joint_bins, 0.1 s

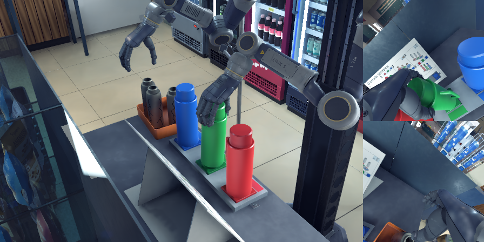R joints 76 39 -56 107 35 -87 7, 464 -394 301, 0 0 -100, 98 -18 0, 79, tips 15 0 124, 21 93 125, 4 93 125, -12 94 121, -27 92 108. L joints 2 38 -75 99 2 -93 68, 400 -81 215, 0 0 -100, -99 14 0, 68, tips 15 -5 124, 21 -88 125, 4 -87 125, -13 -82 122, -28 -84 109. Torso joints 796. Base. Camera 1020 658 844, -46 -69 -55, -81 59 -6

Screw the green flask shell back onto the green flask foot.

128 128 128 128 128 128 128 207 128 128 128 128 128 128 128 128 128 128 128 128 128 128 128 144 133 121 130 152 151 89 142 128 128 128 128 128 128 128 128 128 128 128 128 128 128 128 128 128 128 128
